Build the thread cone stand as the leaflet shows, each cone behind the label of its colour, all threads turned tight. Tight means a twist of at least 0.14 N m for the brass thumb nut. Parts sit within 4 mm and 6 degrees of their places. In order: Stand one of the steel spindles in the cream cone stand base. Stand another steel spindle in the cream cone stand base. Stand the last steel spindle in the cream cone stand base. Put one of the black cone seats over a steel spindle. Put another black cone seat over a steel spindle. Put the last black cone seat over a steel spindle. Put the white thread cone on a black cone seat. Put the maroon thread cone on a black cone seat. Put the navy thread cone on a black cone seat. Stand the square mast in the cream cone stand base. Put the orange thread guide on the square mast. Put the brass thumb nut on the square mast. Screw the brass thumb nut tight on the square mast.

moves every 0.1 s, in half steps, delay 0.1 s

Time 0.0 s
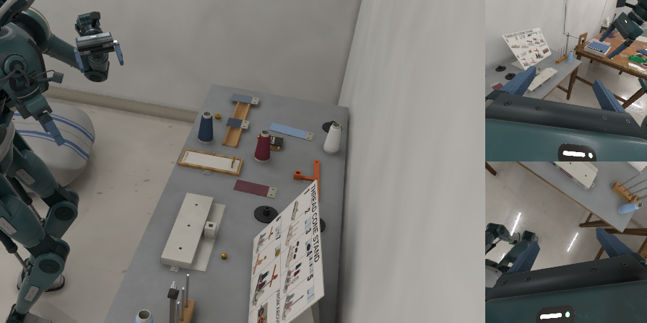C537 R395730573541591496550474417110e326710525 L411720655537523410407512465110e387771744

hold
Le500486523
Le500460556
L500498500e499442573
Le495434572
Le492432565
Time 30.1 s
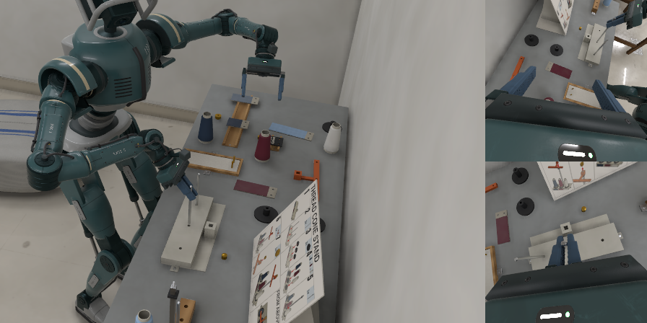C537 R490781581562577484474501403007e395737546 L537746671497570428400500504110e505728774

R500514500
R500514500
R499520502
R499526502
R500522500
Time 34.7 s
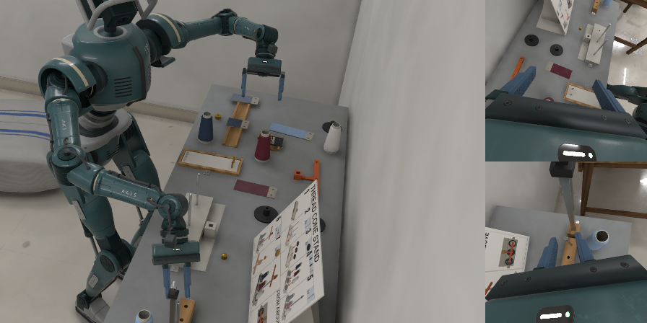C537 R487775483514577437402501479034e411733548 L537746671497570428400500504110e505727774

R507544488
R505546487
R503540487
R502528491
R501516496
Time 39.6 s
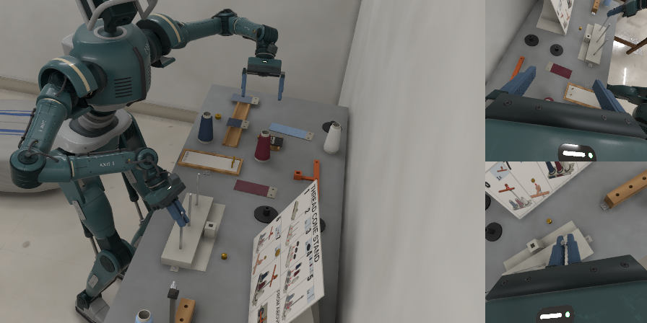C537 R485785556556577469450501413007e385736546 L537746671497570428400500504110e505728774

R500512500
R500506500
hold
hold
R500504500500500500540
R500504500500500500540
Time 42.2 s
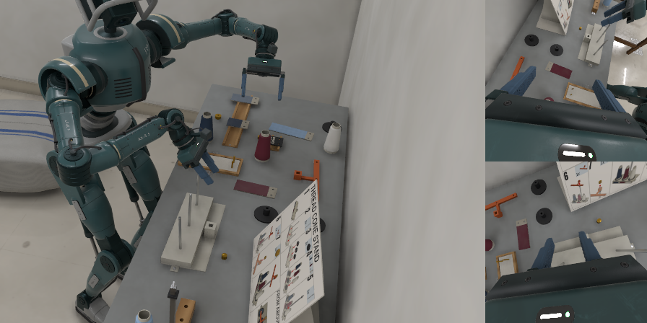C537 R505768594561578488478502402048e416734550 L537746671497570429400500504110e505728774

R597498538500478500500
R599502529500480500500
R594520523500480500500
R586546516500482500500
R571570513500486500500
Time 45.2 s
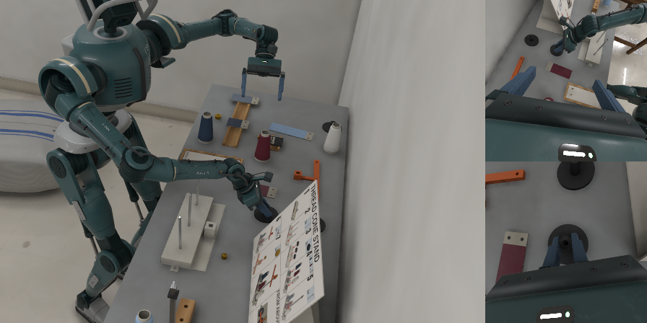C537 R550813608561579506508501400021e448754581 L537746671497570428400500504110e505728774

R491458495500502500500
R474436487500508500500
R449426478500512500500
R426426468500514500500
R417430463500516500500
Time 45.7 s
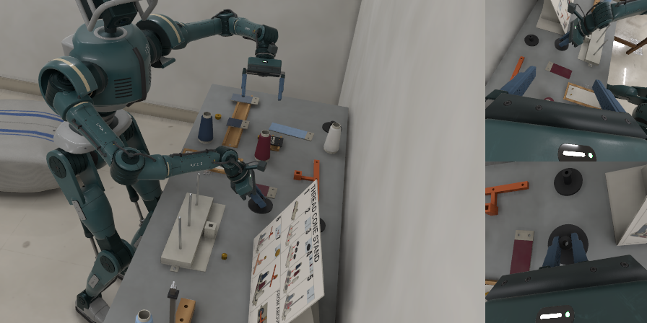C537 R542799604562579502502501400021e443749572 L537746671497570428400499504110e505728774

R414436464500518500500
R414436464500518500500
R413436462500518500500
R411438461500518503500
R413438462500516503500
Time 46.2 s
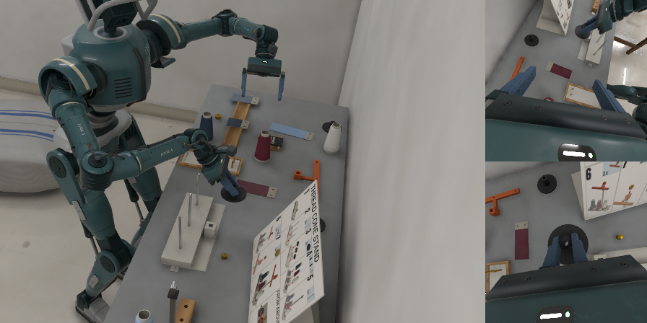C537 R519782594562578492486501401021e426742556 L537746671497570428400500504110e505728774

R413438462502516501500
R410442463500518500500
R405450459499520502500
R419478464500518503500
R443516476502512501500
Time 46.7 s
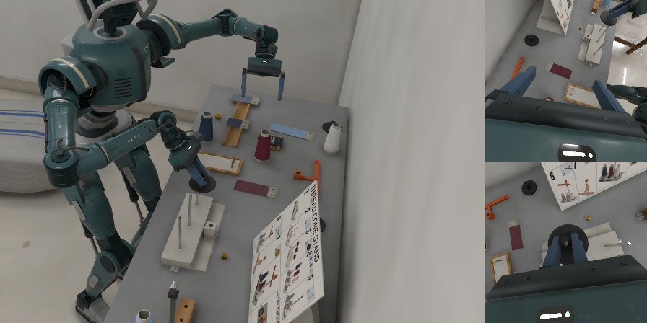C537 R495767584559578482470501405021e406734547 L537746671497570428400500504110e505728774

R470532487500508500500
R489520494
R497508500
R500502500
hold
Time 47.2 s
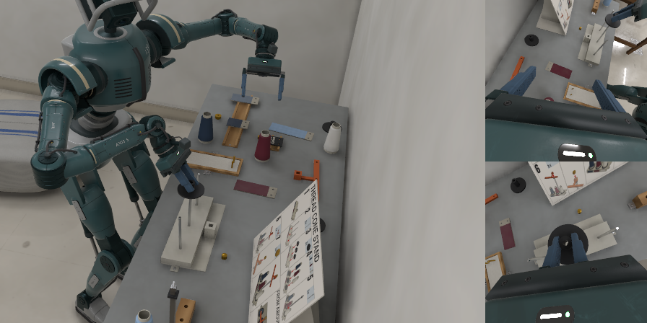C537 R489772582558579479465501406021e399735546 L537746671497570428400500504110e505728774

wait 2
R500506500
R500512500
R500514500
R500514500
R500514500
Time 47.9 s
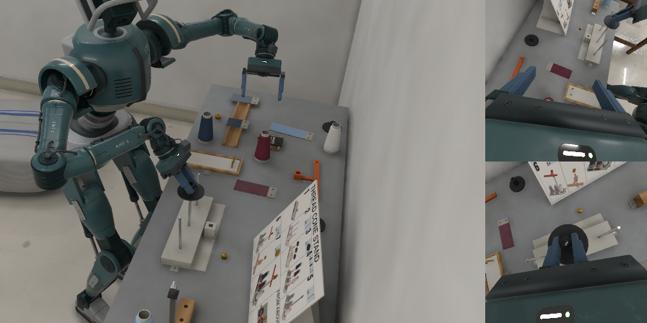C537 R489774582558579479465501406021e398736546 L537746671497570428400500504110e505728774

R500514500
R500510500
hold
hold
hold
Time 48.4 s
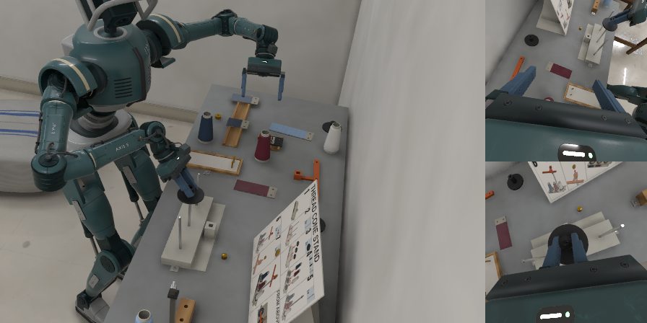C537 R489777581558579479465501406021e398737546 L537746671497570428400500504110e505728774

R499522502
R499546502
R499572502
R500586500
R497594500e497534510
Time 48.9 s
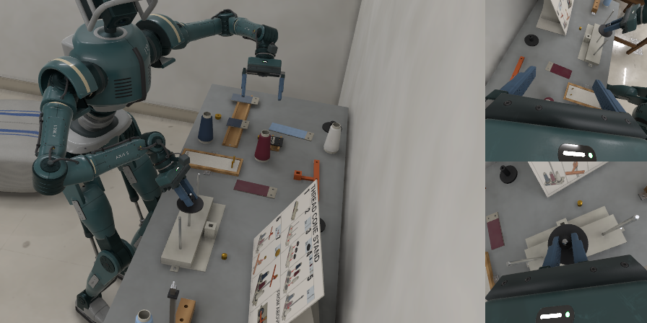C537 R489788582558579479465501406021e397741547 L537746671497570428400500504110e505728774

R497590500e500530510
R499570502
R499548502
R499524502
R499508502
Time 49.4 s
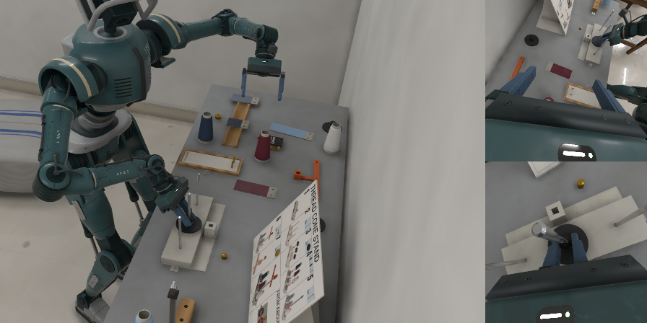C537 R489807582558579479465501406021e397749550 L537746671497570429400500504110e505728774

R499502502
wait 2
R499502502502500501527 L525504520500486500460
L550512539500472500460
L565522553502466501460
R497498500 L570530557502464501460
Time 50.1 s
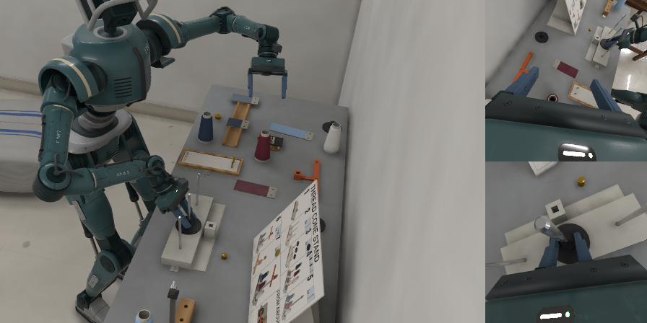C537 R489807582558579480465502406031e397749550 L542748675504570429400500494100e502727777

R486484502 L573538559501462498460
R473462509 L572542561501462498466
R461438515 L572546564502462501500
R455422516 L572548564502462501500
R469408507 L572550564501460498500
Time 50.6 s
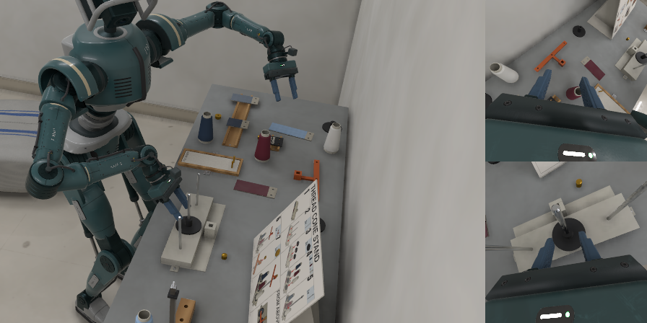C537 R482797584558579480465501406048e393746548 L564759693530571436410499457051e496724782

R488398499 L572550564501460498500
R500394490498502499500 L570550563502462501500
R502396481498504499500 L567550560502462501500
R501402466498506499500 L566548559500462500500
R503408451500506497500 L563546559500462500500
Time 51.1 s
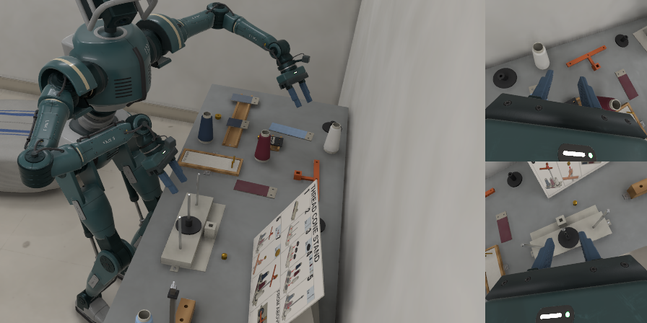C537 R479770582558578478464501407048e390735546 L582773710550572452431500428048e495725783

R502422433498508496500 L561546558502462501500
R497436416497512495500 L561546558502460501500
R483446411498516493500 L560544557500460500500
R468448414496516492500 L560544557500460500500
R444450428495516493500 L560546557502462501500
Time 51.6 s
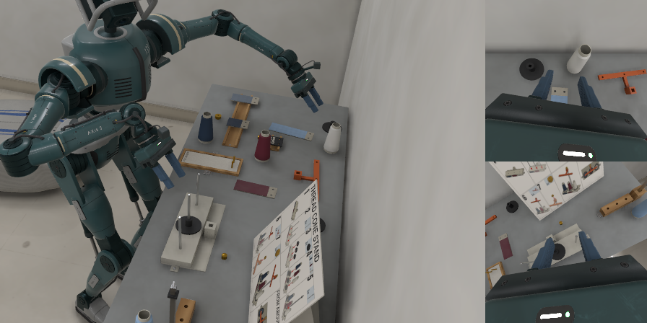C537 R477751562559575470454501411048e380727545 L599785726564572473461500408048e500730779

R426454445497516495500 L558548556502462501500e529526467
R412460459497516495500 L558552556500460500500
R411472468497514495500 L556554552500462500500
R432500480497510495500 L545556540502470501500
R456520488497508498500 L535550527502476501500
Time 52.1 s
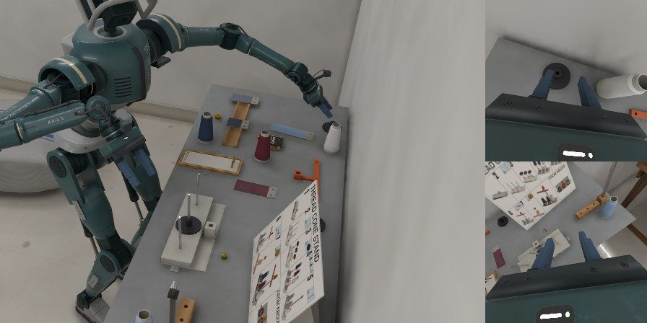C537 R456741549559570459442501418048e356722552 L614799741568573496494500400048e508738769

R479522494 L519530512
R492510497500502500500 L508512503500496500500
hold
hold
hold
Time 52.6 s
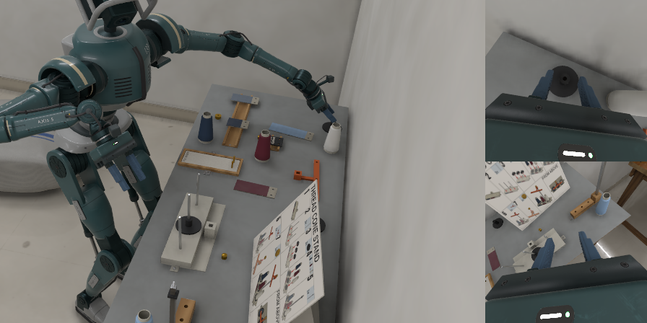C537 R452745548558569457440501420048e348721557 L618804743568573502502501400048e511743763

hold
L508520499501498498500
L516542500
L517548498
L514538501
L507522501
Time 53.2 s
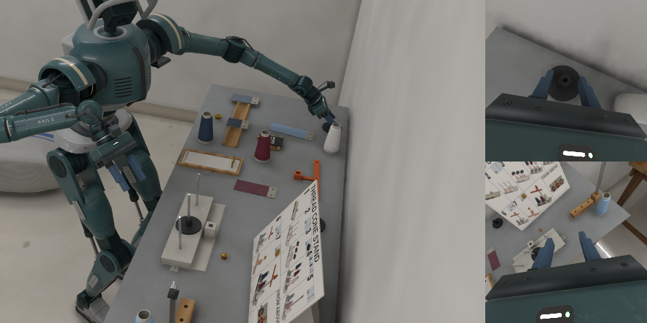C537 R452745548558570457440501420048e348721557 L621811743569572503503501400048e513747757

L503508500
hold
L500500500
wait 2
L500500500500500500460
L500500500500500500460
L500500500500500500460
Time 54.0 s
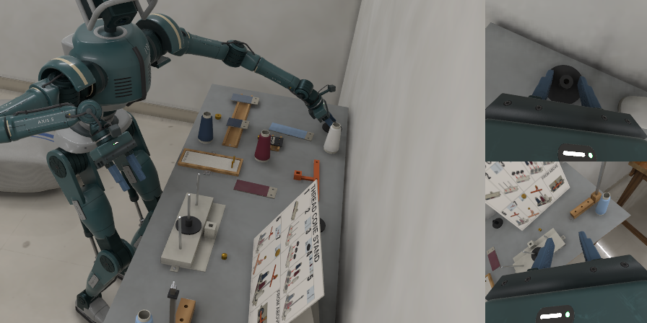C537 R452745548558569457440501420048e348721557 L622814743569572503503501400043e514749755

L500500500500500500461
hold
hold
hold
hold
L500484500
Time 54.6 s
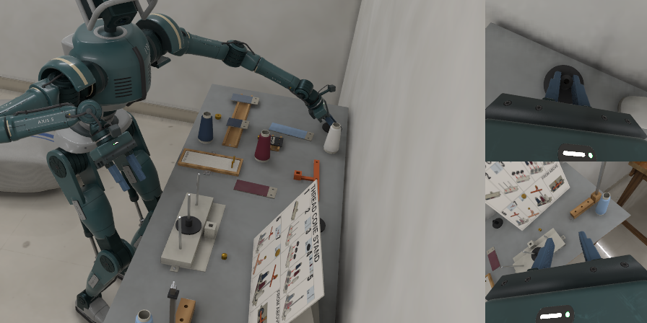C537 R452745548558569457440501420048e348721557 L622814743569572503503501400021e514749755

L500456497
L495426491500504500500
L485406480500508500500
L472402468500512500500
L457412451500518500500
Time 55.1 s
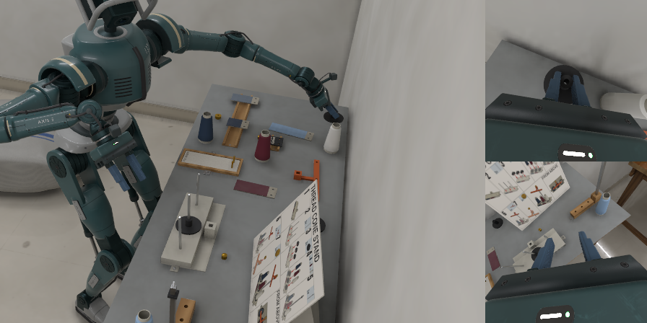C537 R452745548558569457440501420048e348721557 L619797741569572501499501400021e512742762

L445428437500520500500
L437446425500522500500
L432462419499524502500
L426476417499526502500
L424484415500526500500
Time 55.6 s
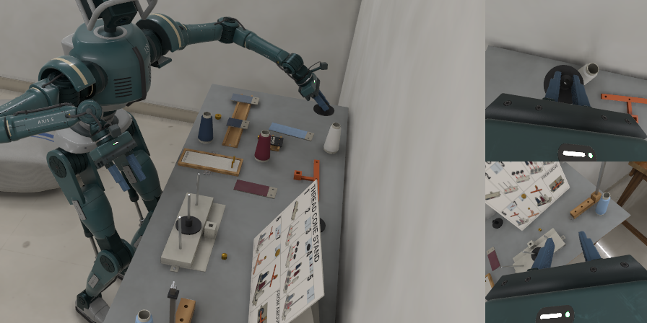C537 R452745548558569457440501420048e348721557 L603782722568572487480501402021e506734772

L422488414500526500500
L422490414499524502500
L421492413499526502500
L422490414500526500500e503494500
L421490416500524500500
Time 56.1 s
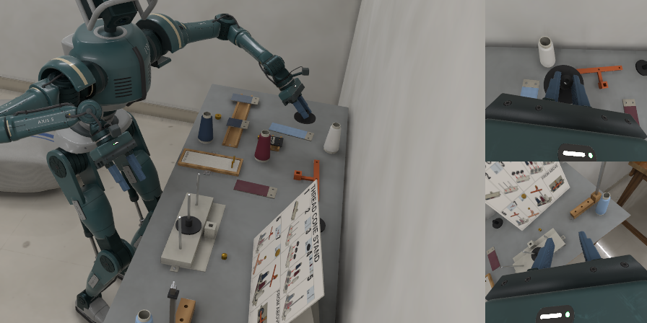C537 R452745548558569457440501420048e348721557 L582778699563572472458501409021e503732775

L421488416500524500500
L422490414499526502500
L422490414499526502500
L421490416500524500500
L421488416500524500500
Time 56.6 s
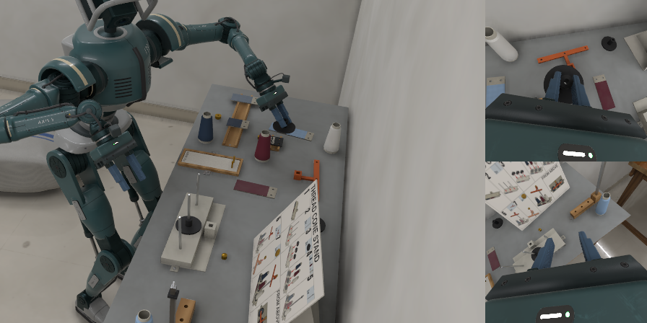C537 R452745548558569457440501420048e348721557 L561775676555572458438501421021e507734772

L421488416500524500500
L423488417500524500500
L422490418499524502500e530518445
L422490418499524502500e531514441
L420488417500526500500
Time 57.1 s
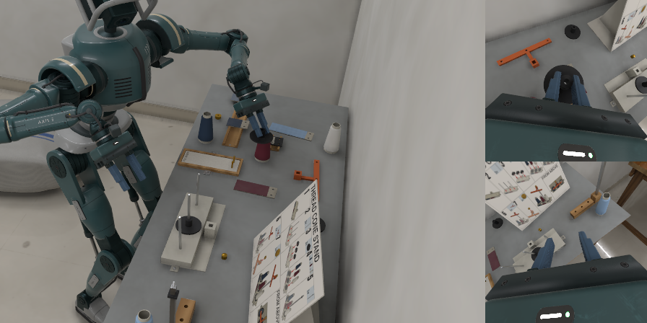C537 R452745548558569457440501420048e348721557 L540772654544572446422501437021e514740760

L422488418500526500500
L420488417502524501500
L420488417500524500500
L420488417499524502500
L420490417499524502500e513506406
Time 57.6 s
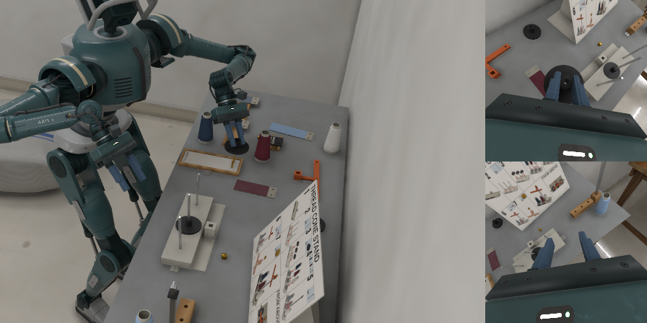C537 R452745548558570457440501420048e348721557 L518769631531572438410501457021e522745738

L420492417500526500500e508500405
L420496420500526500500e502504410
L420502420499526502500e493508411
L430512430499524502500
L450526451500518500500
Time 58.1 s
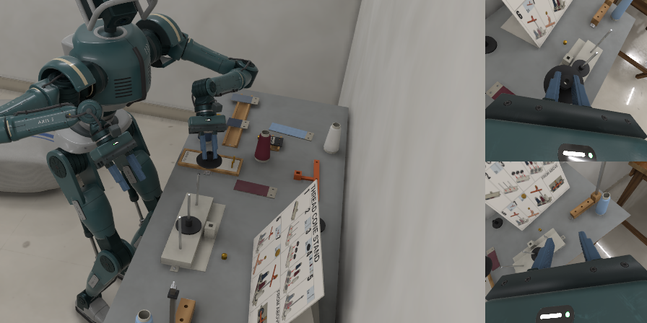C537 R452745548558570457440501420048e348721557 L497768609515573433402500479021e523747713

L469526471500512500500
L487516487
L497504498499502502500
hold
hold
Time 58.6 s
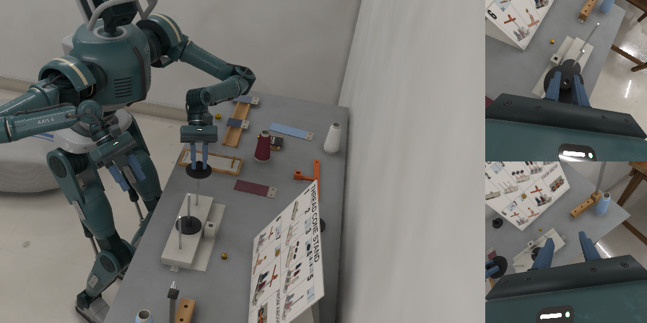C537 R452745548558569457440501420048e348721557 L491773604509572432401500487021e521749705

hold
L502506501
L502512504
L500516503
L499514502
L500514500
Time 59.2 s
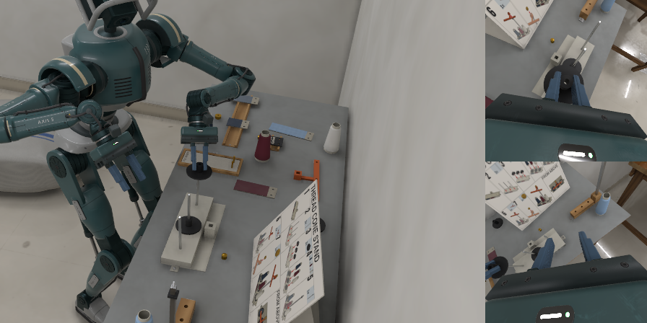C537 R452745548558569457440501420048e348721557 L492775604509572432401500487021e521751707

L500514500
L500510500
L500504500
hold
hold
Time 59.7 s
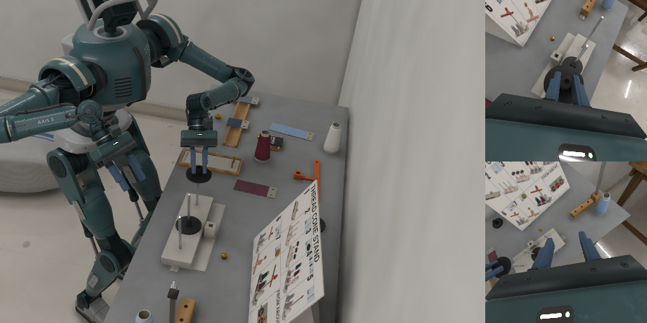C537 R452745548558569457440501420048e348721557 L491777604509572432401500487021e521752707

L500522500
L500548500
L502572501
L502586501e485536516
L502592501e482538514
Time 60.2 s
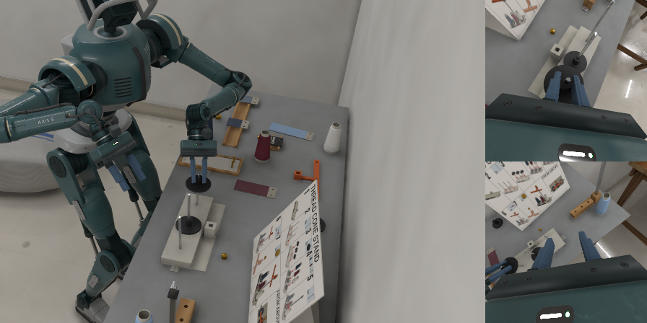C537 R452745548558569457440501420048e348721557 L491789604509573432401500487021e519757709

L502590501e480538512
L500572503
L500548503501500498500
L500524500
L502510501
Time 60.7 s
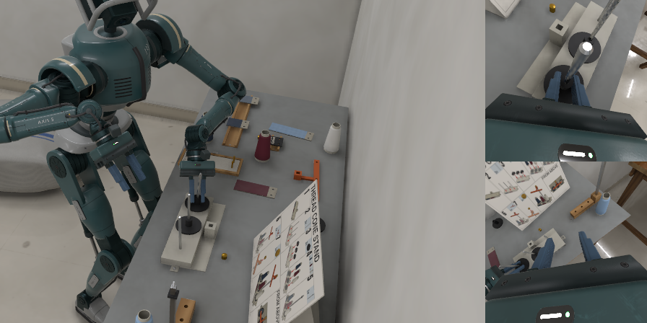C537 R452745548558569457440501420048e348721557 L491808605509573432401500487021e514766712

L502504501
hold
hold
L502504501500500500527
hold
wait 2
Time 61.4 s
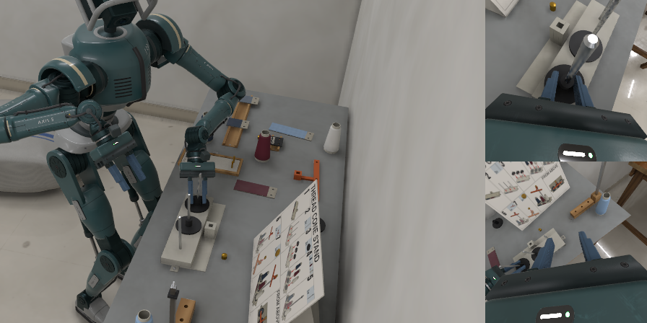C537 R452745548558569457440501420048e348721557 L492808605509572431401500487034e514766712

hold
hold
L498492506
L496476518
L497456530
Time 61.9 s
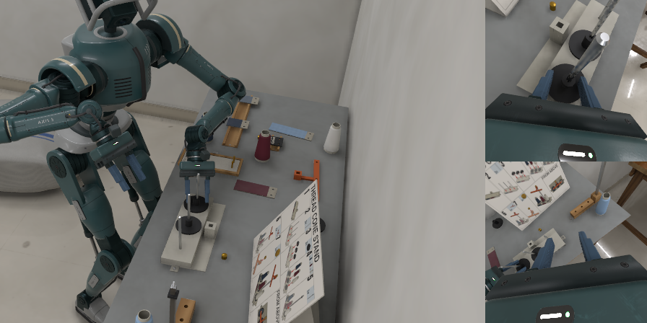C537 R452745548558570457440501420048e348721557 L491807606509572432401500487048e514766713

L494442543
L477446546
L449466536e503496505
L439484523
L447494512
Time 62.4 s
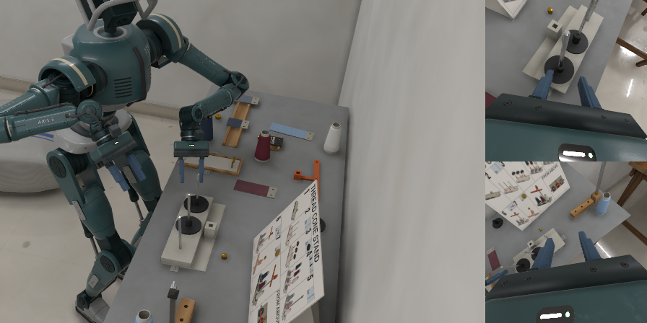C537 R452745548558569457440501420048e348721557 L484795616509572431401500487048e517763718

L465500506
hold
L497500500
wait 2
B500502503
B502506510
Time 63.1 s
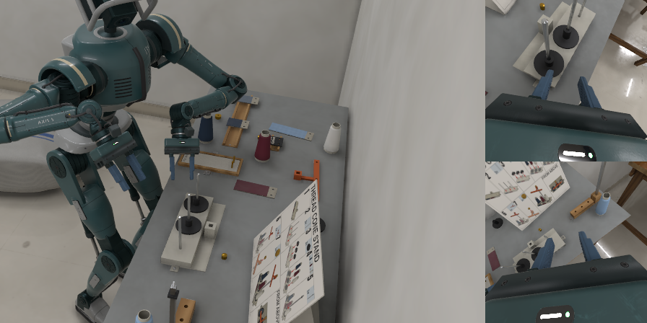C537 R452745548558569457440501420048e348721557 L478795617509572432401500487048e515765716

B504513521
B505520532
B506526541
B507531548
B507534553
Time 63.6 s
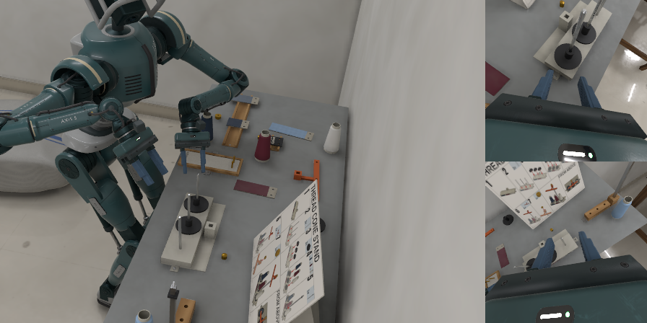C537 R469745558562569463447501415048e365721558 L489795629515572433402500478048e517765731

B507535554
B507534553
B507531550
B507528546
B506523537
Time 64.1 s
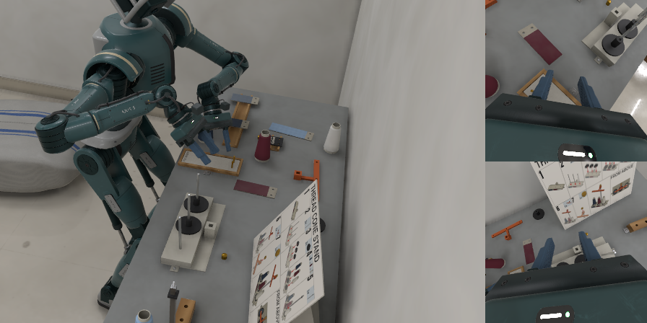C537 R504745587568570476465501406048e402721566 L509795660528572437409500459048e516765766

B504517528
B502511517
B501504507
hold
hold
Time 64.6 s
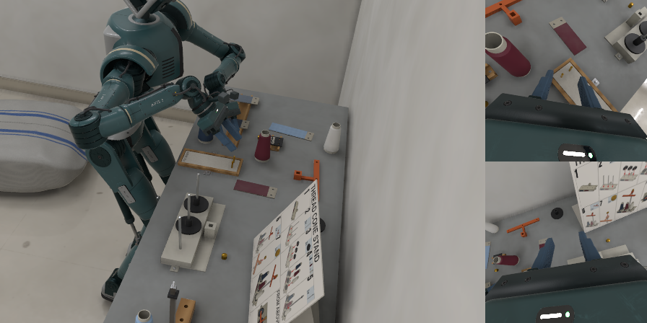C537 R518745603570570482474501403048e418721571 L516795676534572440413500451048e514765781

hold
hold
R526508500
R552520498500500503500
R571536500502500504500
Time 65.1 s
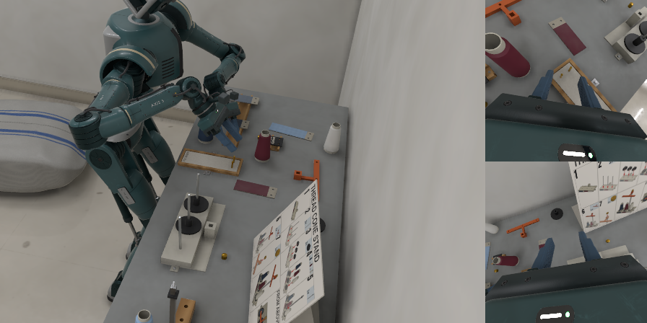C537 R519745602570569482474501403048e420722571 L516795675534572440413500451048e514765781

R580548499502500504500
R580558499500500503500
R580564499500500503500
R577566499500500503500
R577568499500500503500
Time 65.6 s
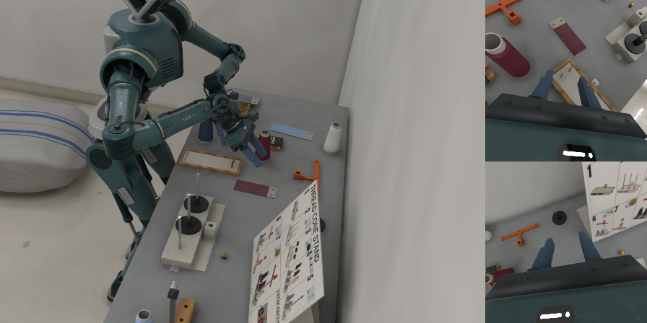C537 R540758601567572483474501404048e441728570 L516795675534572440413500451048e514765781

R575568498500500503500
R575568498500500503500
R575568498500500503500e563524524
R574566499500500503500
R574566499500500503500
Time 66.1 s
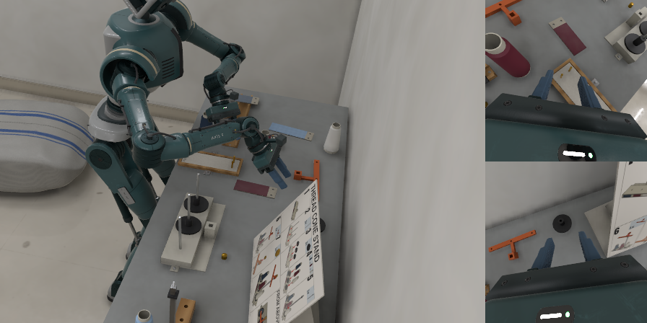C537 R561777601564575483474501404048e459736576 L516795675534572440413500451048e514765781

R574570499502500504500
R572570498
R566570496500498503500
R548562497
R532548497
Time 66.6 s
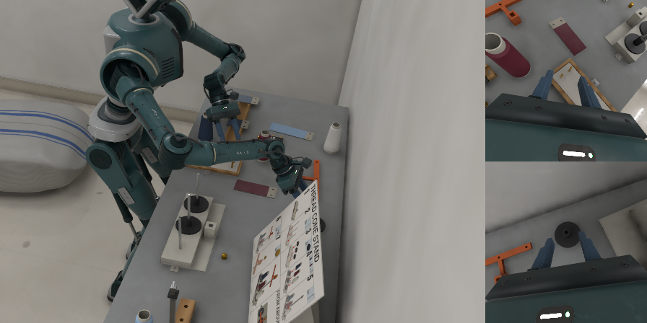C537 R581796601561577485474501403048e476744587 L516795675534572440413500451048e514765781

R515526497500500500500
R507510498
hold
hold
hold
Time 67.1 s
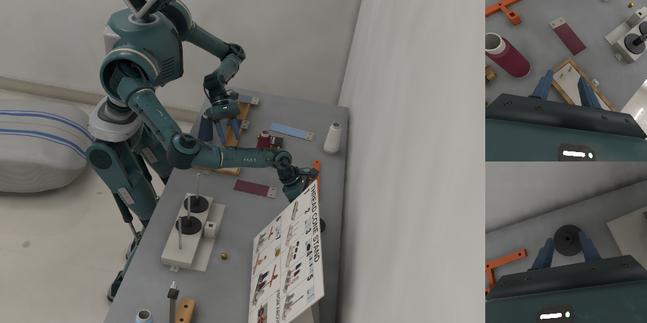C537 R585803600561578485474501403048e480747591 L516795675534572440413500451048e514765781

R507522498
R512544497500502500500
R515550497
R515540497
R507524498
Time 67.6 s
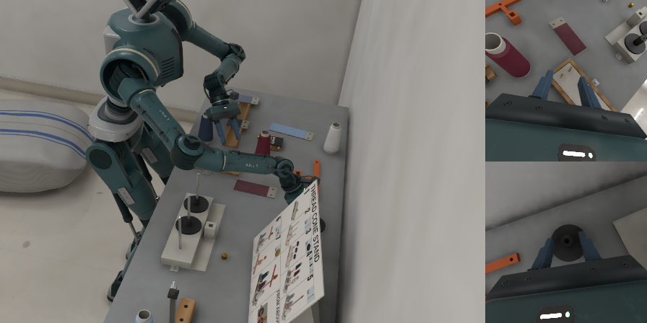C537 R588811599561578484473501404048e483750595 L516795675534572440413500451048e514765781

R503510500
hold
hold
hold
R500498500500500500460
R500498500500500500460
